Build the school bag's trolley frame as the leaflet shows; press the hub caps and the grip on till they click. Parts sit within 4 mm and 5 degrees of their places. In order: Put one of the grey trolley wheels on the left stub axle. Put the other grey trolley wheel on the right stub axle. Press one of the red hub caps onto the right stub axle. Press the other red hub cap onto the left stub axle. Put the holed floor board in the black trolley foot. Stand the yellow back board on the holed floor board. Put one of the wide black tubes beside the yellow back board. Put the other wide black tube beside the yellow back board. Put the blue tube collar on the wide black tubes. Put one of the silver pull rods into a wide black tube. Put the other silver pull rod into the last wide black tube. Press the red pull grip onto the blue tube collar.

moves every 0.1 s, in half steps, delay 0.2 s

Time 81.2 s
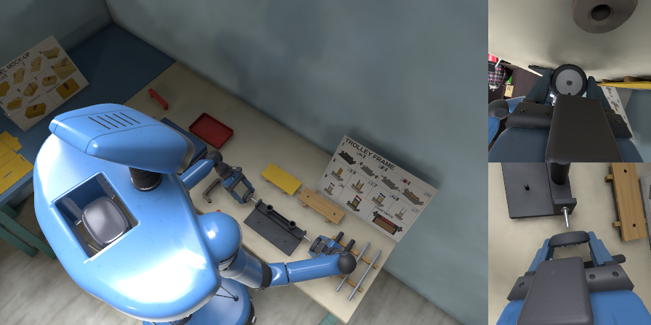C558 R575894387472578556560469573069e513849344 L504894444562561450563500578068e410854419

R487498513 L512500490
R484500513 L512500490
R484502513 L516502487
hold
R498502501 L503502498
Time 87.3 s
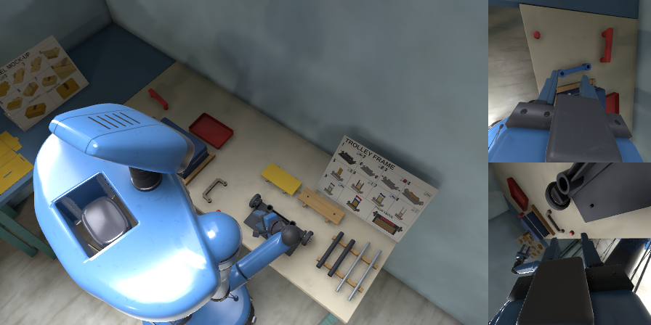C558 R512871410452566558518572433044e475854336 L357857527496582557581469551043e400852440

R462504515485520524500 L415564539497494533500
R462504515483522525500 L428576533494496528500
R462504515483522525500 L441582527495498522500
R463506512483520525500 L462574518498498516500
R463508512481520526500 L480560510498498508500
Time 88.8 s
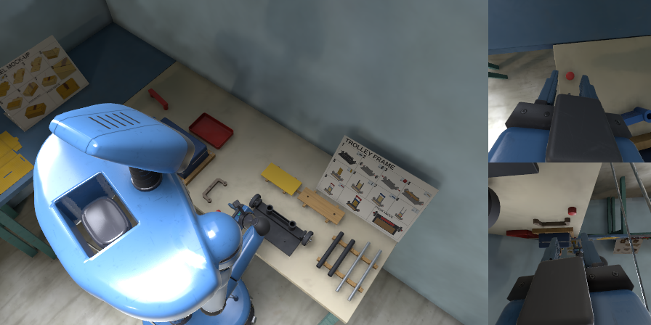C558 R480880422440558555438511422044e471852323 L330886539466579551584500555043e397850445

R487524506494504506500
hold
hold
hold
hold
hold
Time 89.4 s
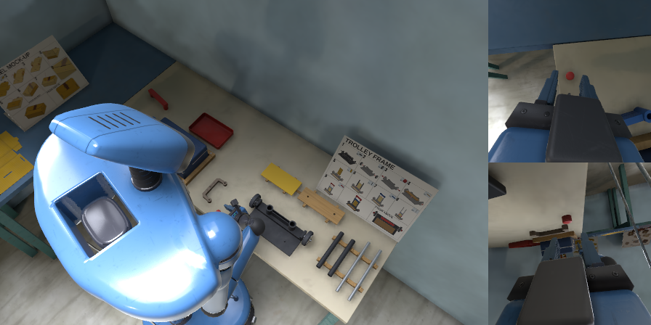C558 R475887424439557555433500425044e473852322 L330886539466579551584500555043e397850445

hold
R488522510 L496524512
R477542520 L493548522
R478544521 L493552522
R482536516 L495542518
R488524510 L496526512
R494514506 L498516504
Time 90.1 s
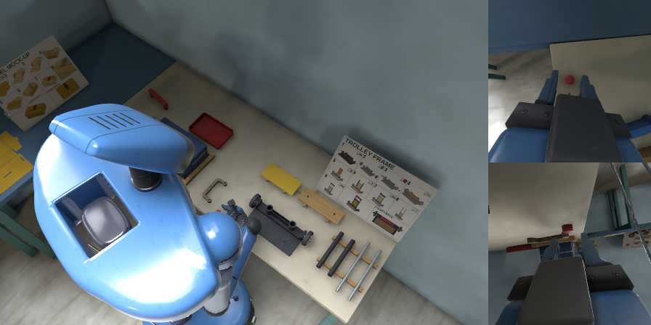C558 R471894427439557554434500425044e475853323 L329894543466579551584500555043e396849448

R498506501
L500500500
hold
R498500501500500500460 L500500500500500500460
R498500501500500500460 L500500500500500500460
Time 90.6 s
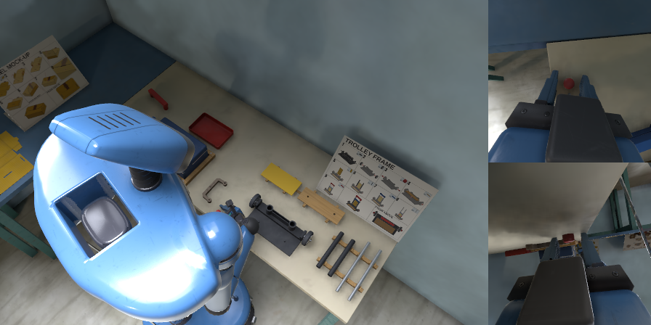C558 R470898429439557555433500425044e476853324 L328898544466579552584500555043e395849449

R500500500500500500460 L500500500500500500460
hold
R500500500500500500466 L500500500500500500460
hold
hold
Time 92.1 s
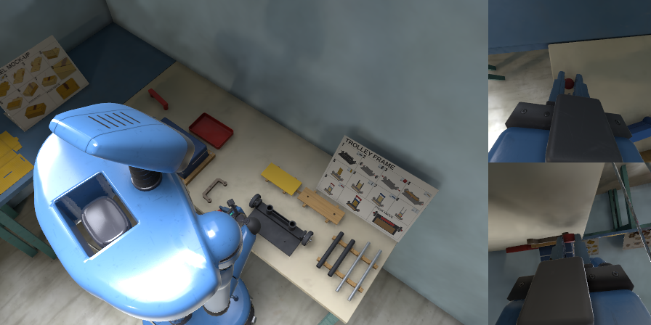C558 R472892427439557555434501425021e474853323 L329892542466579551584500555020e396850447

R546470494520482475500 L558414472505504478500
R546480497520482475500 L572426467504504473500
R546484497520482475500 L583438462502504470500
R546486497521480474500 L591446460500504467500
R546488494520480475500 L596452456499504465500
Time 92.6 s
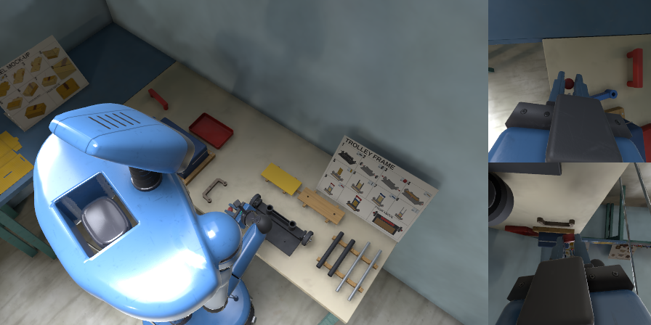C558 R485880424442560556448525419021e473853326 L343868535479581555583485553020e399851443

R546490494519480474500 L599460454498504463500
R544490495519480474500 L601464453495506463500
R544492495517480475500 L602468455492504462500
R545494492517480475500 L604468461493504464500
R547494491517480475500 L607464473498502463500
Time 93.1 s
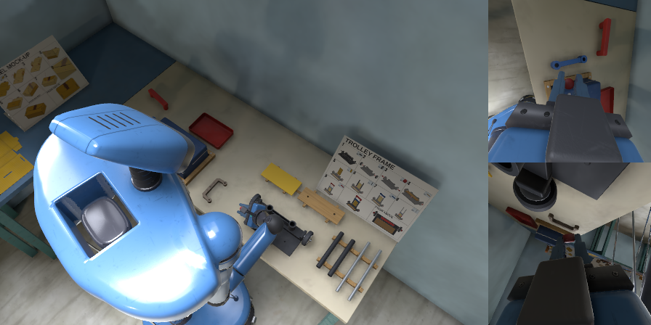C558 R497877423446562557473551419021e475854332 L369855523507583555576460551020e403853438

R546494489517480475500 L608462482501498461500
R544496490517478475500 L611466483498498461500
R544496490517478475500 L613474479494502461500
R546496489517478475500 L613482472490504463500
R546496487516478473500 L611488465486504464500
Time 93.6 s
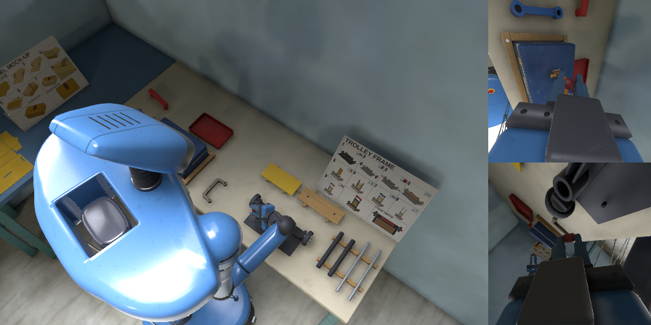C558 R510875420450565558503568427021e479855337 L398846516535577553558438552020e408854433

R545496485514478474500 L610496459479506468500
R545496485514478474500 L608502453474508471500
R543498486514478474500 L605508448472510475500
R545498485514478474500 L600514444471512478500
R544498483515478476500 L595518440468512480500
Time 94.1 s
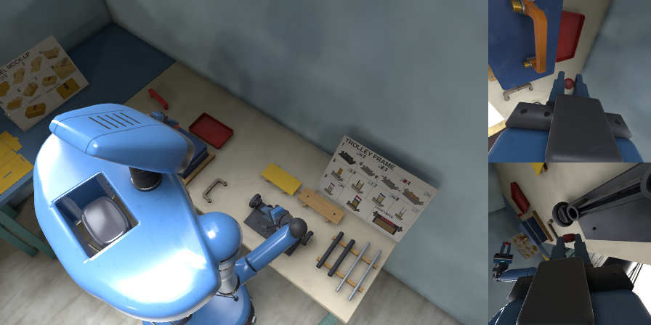C558 R523874417454567558535574442021e485855341 L428844507559570540540431560020e413855426

R544498483514476474500 L590522436465512487500
R543498482514476474500 L582526432466514491500
R541498483512478475500 L573528436467514493500
R526498488507488486500 L545518459479510497500
L515506486
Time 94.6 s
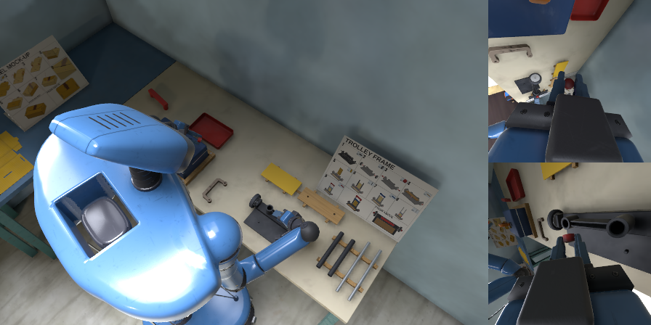C558 R535874413458569558563569464021e491854344 L454849491572568512539446574020e414855418

hold
hold
hold
L502500499
R512500497503494493500 L517508482491504501500
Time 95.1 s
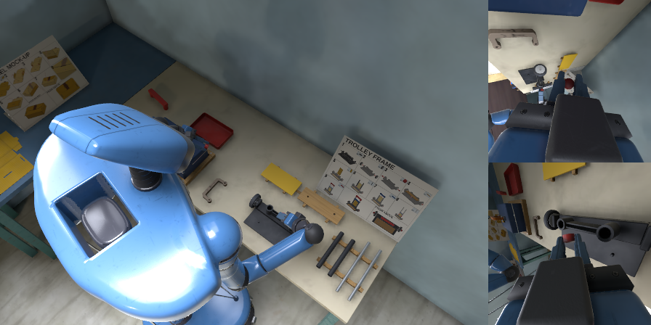C558 R538874411459570559569566469021e493854344 L459852486574568503541452577020e413854417

R532500491510486482500 L541524454477510501500
R546498487514482474500 L556536432471516503500
R551498483513480472500 L558540424468518506500
R550500482513478472500 L556544425469518508500
R547500481513478472500 L557548430469516508500
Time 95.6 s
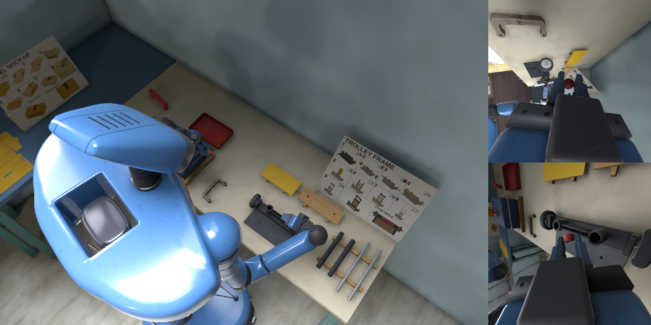C558 R544874410462571560578559480021e495854345 L467856477572568488547464580020e412854415

R546500479512480471500 L559550437473512506500
R545502478510480472500 L565554443477510505500
R544502476509478473500 L570560447481508503500
R542502477509476473500 L569564452483506504500
R541504475510476472500 L564572456487504502500
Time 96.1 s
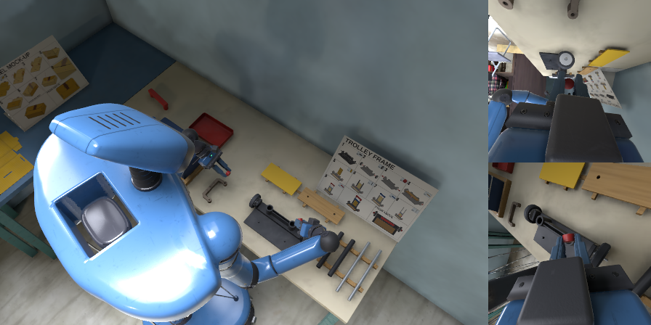C558 R558874404469572561593537504021e502852346 L484870459564566461560489579020e409854415

R540506474509476473500 L558578457491502501500
R537506473506476472500 L548572464494500502500
R536506471506476472500 L535560473
R534508471507474474500 L521542484500500500500
R531510470507474474500 L508518495
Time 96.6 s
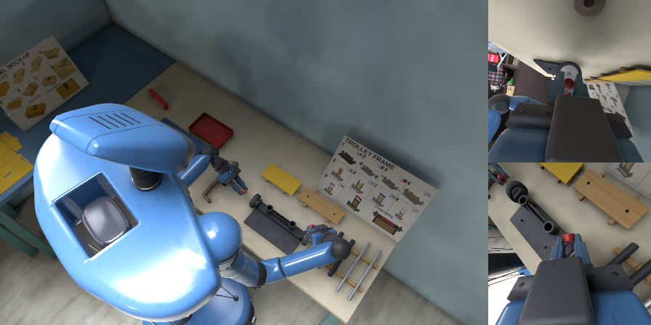C558 R569875397474575561595510528021e509851345 L501890447561562450563500577020e410854419

R526512471505472475500
R525514472505472475500
R519518474505470478500
R511524473506470480500
R500532478505468482500
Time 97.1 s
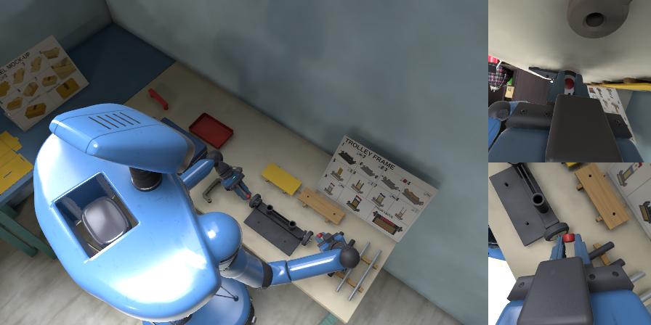C558 R578878389476577560584485552021e514849344 L504895445561562450563500577020e410854419

R487544487505468485500
R481550500504474488500
R479550516502484492500
R486538519499492496500
R493518512
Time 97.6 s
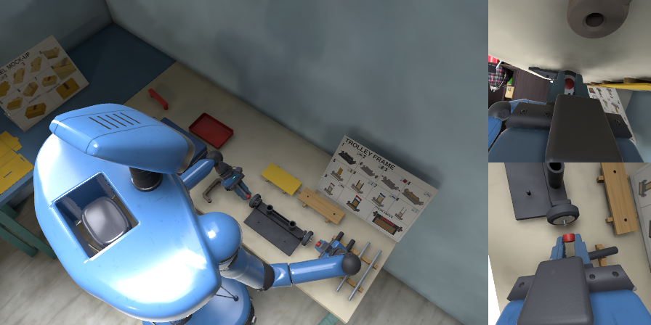C558 R577889385472577557563471572021e514849343 L504895445561562450563500577020e410855419

hold
hold
hold
hold
hold
hold
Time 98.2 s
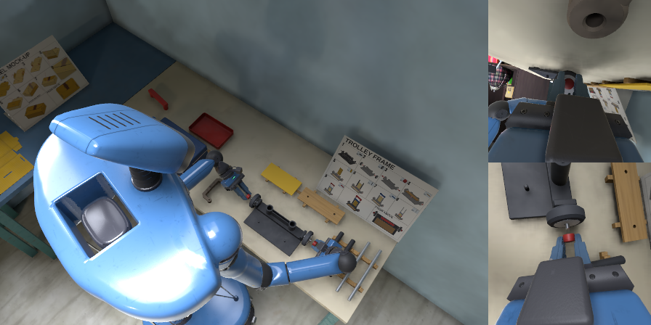C558 R575894388471578555560469574021e513849344 L504895445561562450563500577020e410854419

R495498503 L505498497499500498500
R488496508502500499500 L511494491
R486496512 L512496490
R488498510 L512498490500498500500
R488500510 L512500490
R486500512 L512500490
R488500510 L512500490
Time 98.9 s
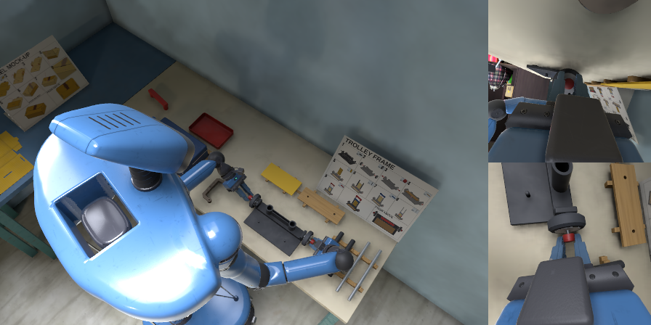C558 R573893390472578556560469574021e510850344 L507894443561561450563500578020e410855420

R486500512501500502500 L514498488
R485500510
hold
R490502507 L507500493
R497502502 L501500497
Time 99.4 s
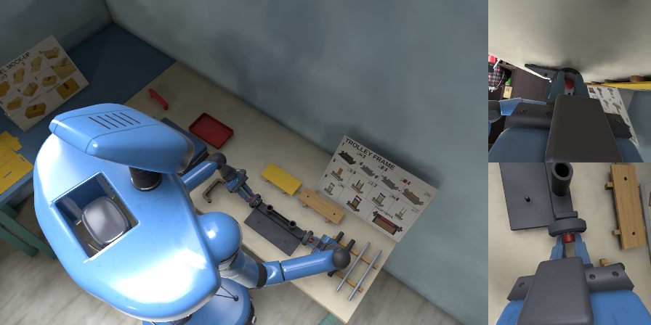C558 R571893391474579555560469573021e508851344 L508894442561562451563500578020e410855420

R499500498 L498500501
R504500495 L495500503
L493500504
hold
hold
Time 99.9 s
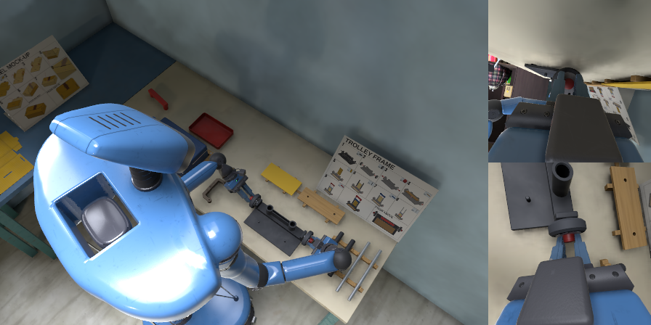C558 R571893391471577556560469573021e509850344 L508894442562561451563500578020e410854420

R504500495499500498511 L493500504498500501511
hold
hold
hold
L495498503
hold
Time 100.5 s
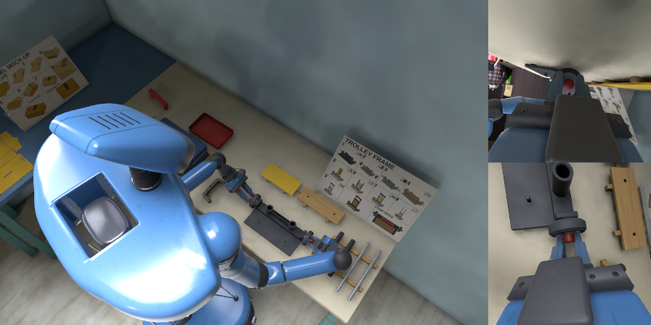C558 R571894391471577556560469573028e509850344 L508895442562561450563500578031e410855420

hold
hold
hold
R520478482 L480482518
R540458474497500499540 L468466535501500502540
R548450500487502499540 L501470552502500503540
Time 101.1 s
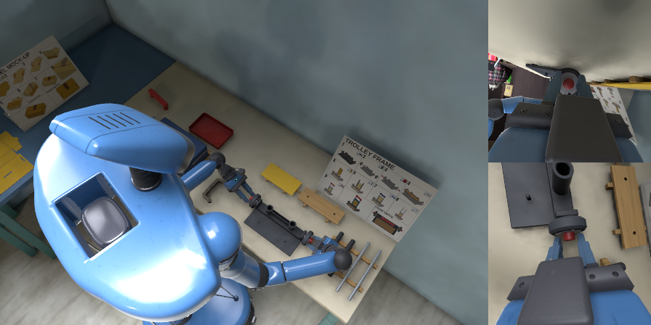C558 R572894390472578556560469574032e510850344 L507894442561561450563501578031e410855420

R548454533475504498540 L543482565505500504540
R540468557467504497540 L569488569504502507540
R530486568465502497540 L578490564504502507540
R520494575465500494540 L582488556506500506540
R516494580467502490527 L582484549506498506534
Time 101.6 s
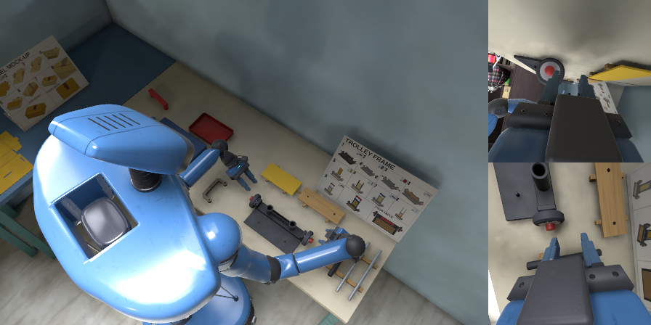C558 R583882394474586543561480576050e522845350 L512888457559564451563501578046e420854429

R513494585469504485500 L584482541506498506500
R511496591469504482500 L582486535505500504500
R506498597471502478500 L569500524504500502500
R502500594477502477500 L548510512504500502500
R496510574485502481500 L524508504
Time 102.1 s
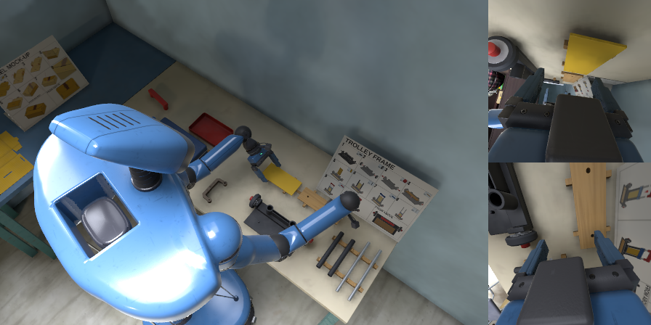C558 R588881417485598514562498578092e529836368 L535885470555569454563501577094e441847446

R495516547491500487500
R497512521495500492500
R499504506
R500500500
hold
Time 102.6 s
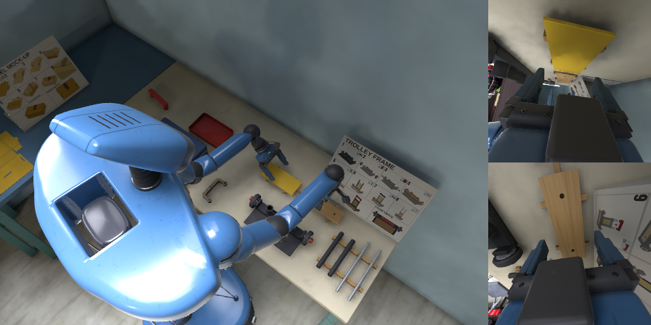C558 R587884434500600500563500578092e528831381 L541886472555571455563500577094e446845448

L500500500
hold
hold
R497526499
R496552501501500502500
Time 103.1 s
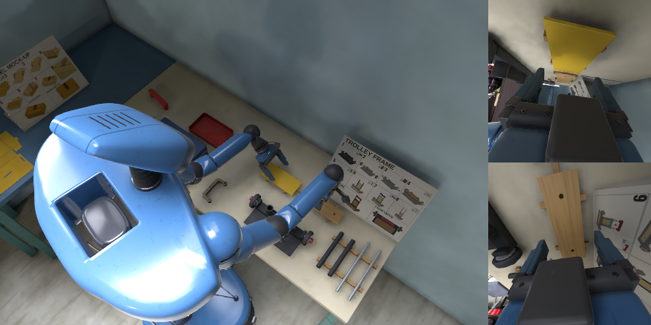C558 R587884434500600500563500578092e528831381 L541886472555571455563500577094e446845448

R493554500
R496542501
R497530499
R500518500
hold
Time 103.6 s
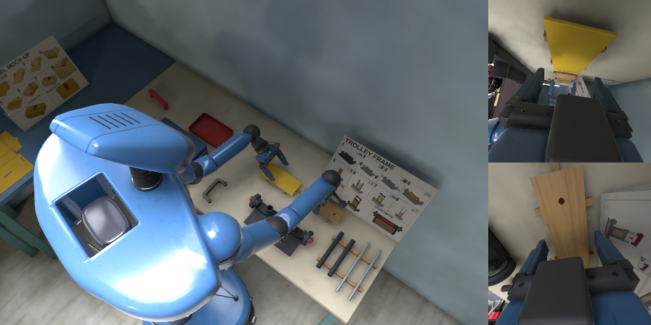C558 R586896435499600500563500578092e527831381 L541886472555571455563500577094e446845448

R500500500
R500500500500500500460
R498500501500500500460
R500500500500500500460
R499500498
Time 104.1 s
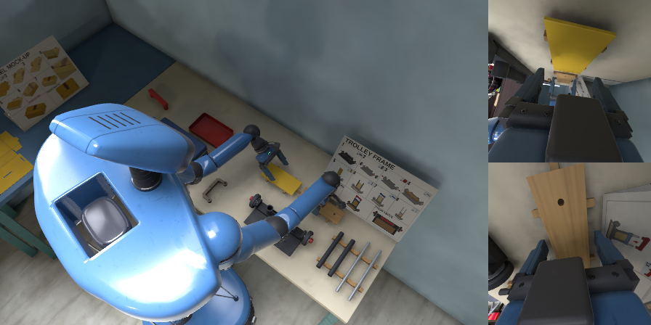C558 R586897435500600500563500578092e527831381 L541886471555571455563500577094e446845448

R499498498500500500460
R500498500500500500460
R500500500500500500490
R500500500500500500490
R500498500500500500490
hold
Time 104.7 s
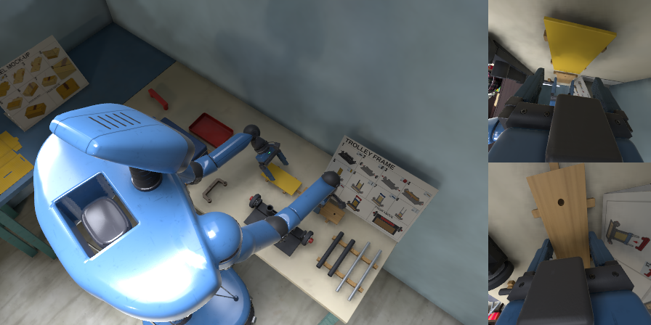C558 R586898435499600500563500578071e527831381 L541886472555571455563500577094e446845448

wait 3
R497472499
R492444498
R470438491502500499500
R446442483502500496500
R426452474504500495500
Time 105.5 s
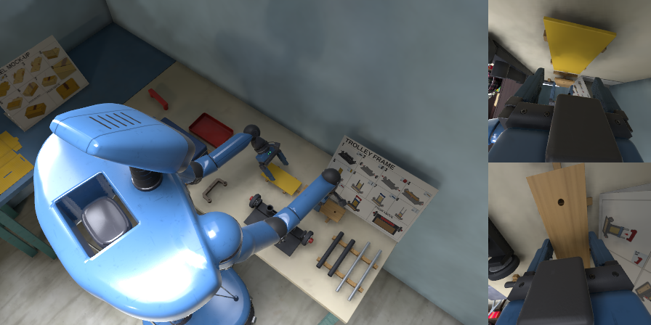C558 R585890434500600501563499578071e526832380 L541886472555571455563500577094e446845448

R415462469506500494500
R412468464506500494500
R411470463510500493500
R413472461513500491500
R412472460514500488500
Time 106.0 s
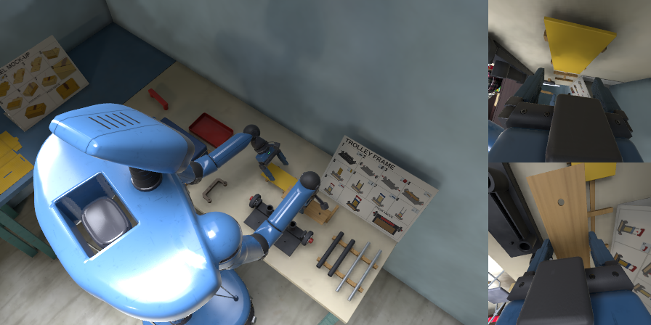C558 R564878426507600507563491577071e510845369 L541886472555571455563500577094e446845448

R413480454512500490500
R413492447508500495500
R416510440501500502500
R425532439497500507500
R443560453496500505500
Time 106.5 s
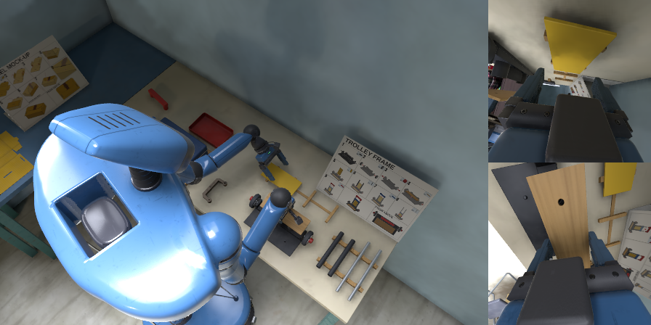C558 R540873413515597517561477576071e490854350 L541886471555571455563500577094e446845448

R463578469
R481574486
R494558499
R501532502
hold
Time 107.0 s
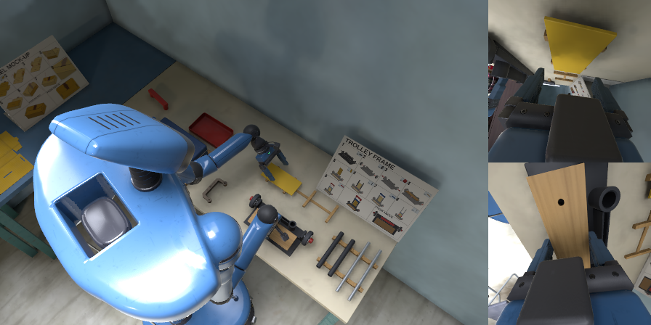C558 R529890404512598515562481576071e478854333 L541886471555571455563500577094e446845448

R500500500
hold
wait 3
R500504500499500503500
R500512500
R500514500
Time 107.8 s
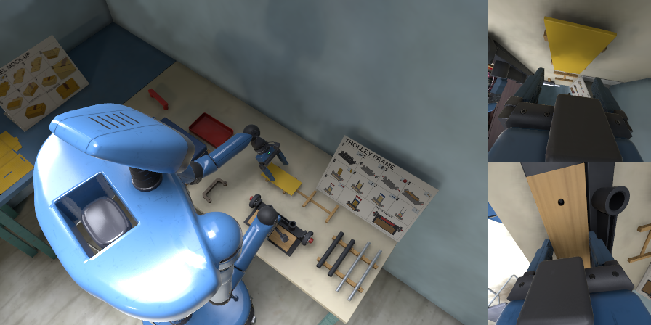C558 R529893404512598515562481576071e477854332 L541886471555571455563500577094e446845448

R500510500
R500504500
hold
hold
R500500500500500500510
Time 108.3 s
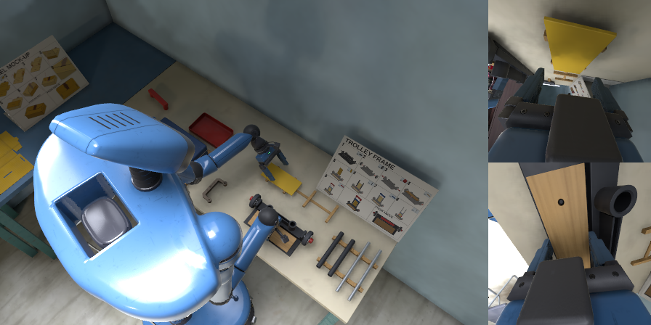C558 R529895404511598515562482576071e477854332 L541886471555571455563500577094e446845448

R500500500500500500504
hold
hold
hold
hold
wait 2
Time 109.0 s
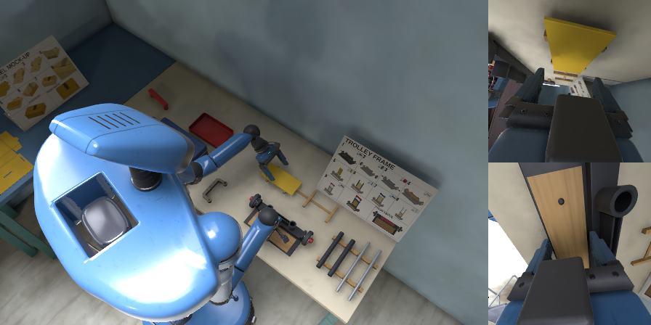C558 R529895404511598515562482576075e477854332 L541886471555571455563500577094e446845448

R500480500 L509524492
R500460500 L516546485
R500450500 L515546483
R500450500 L511538488
R500468500 L509526492
R498488501 L506514494
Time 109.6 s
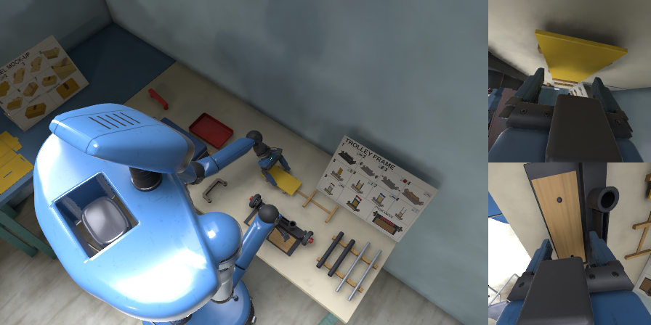C558 R529887404511598515562481576075e478854334 L544894469555571455563500577094e448844448

L501506497
L500502500
hold
L500498500500500500460
L500500500500500500460
L500500500500500500460
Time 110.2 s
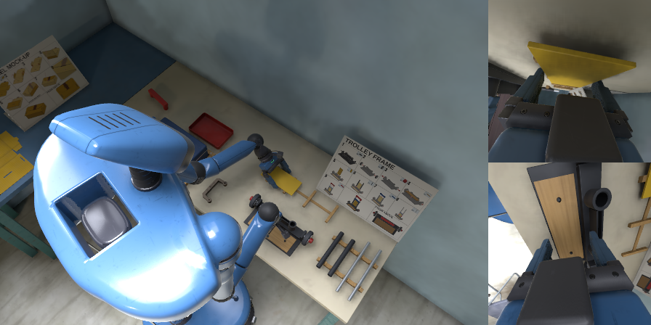C558 R529884404511598515562482576075e479854335 L545898468555571455563500577094e449844448

hold
L500498500500500500460
L500500500500500500490
L500500500500500500490
L500500500500500500490
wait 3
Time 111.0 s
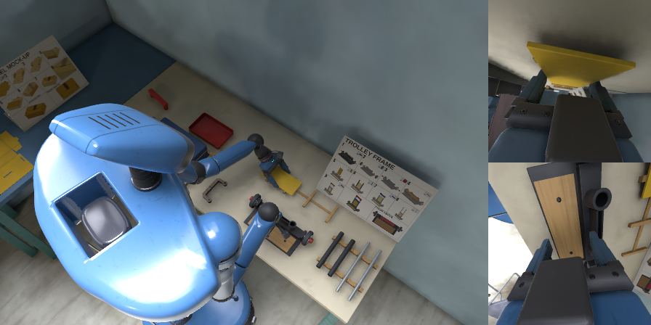C558 R529884404511598515562482576075e479854335 L545898468555571455563500577084e449844448

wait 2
R522490497506512501463 L498472501
R546480497508526502500 L498446501503502501500
R557474496509532503500 L497442499514510500500
R559476495510534505500 L498450497524518501500
R562476496512536504500 L501460497528520503500
R563476497512536504500 L502468496529520505500
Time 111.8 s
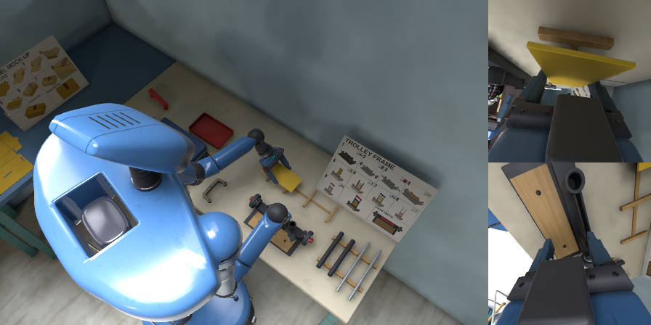C558 R539880404512597519576479562060e481855339 L545888468552574458567494574084e448844447

R561478498512536504500 L502474496528522503500
R561480498512534504500 L504476495528522503500
R561480498512534504500 L505476497530520502500
R562482500512536504500 L505478497530520502500
R562484500510536505500 L504480495530522502500
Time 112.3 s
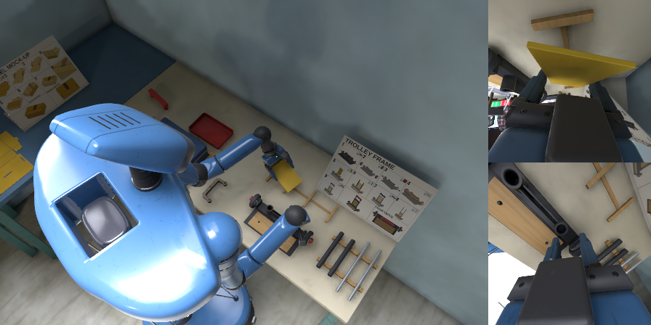C558 R556874403515595526593478530038e489854345 L546880467542586471581479555084e452843445

R562484500510534505500 L504480495528522503500
R563486502512534504500 L505480497528520503500
R563488502515534505500 L505480497531520504500
R564492503515534505500 L505480497531520504500
R565494505512534504500 L507480496528522503500
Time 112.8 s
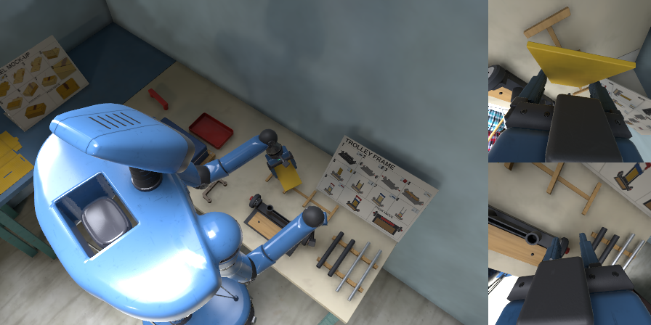C558 R574870404519593531598482495038e500852350 L547874466536593489590469530084e455842442

R565496505512534504500 L507482496528522503500
R568500506513534506500 L506482498530520502500
R569506510515534505500 L507482496530520502500
R571512513515534505500 L507482496530520502500
R574526518515534505500 L507480496530520502500
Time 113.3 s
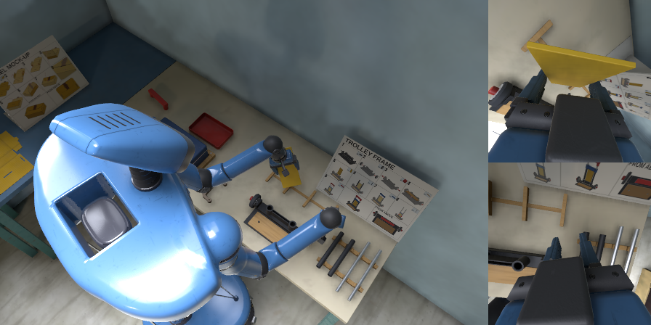C558 R592869406525590536592490462038e511849353 L549869465533594509594467502084e458842438

R576542525513530506500 L507480496528520503500
R565558529509522503500 L507480496528522503500
R550562529506514501500 L508482497530522502500
R526542519 L507482496530520502500
R507512507501502497500 L508480495530520502500
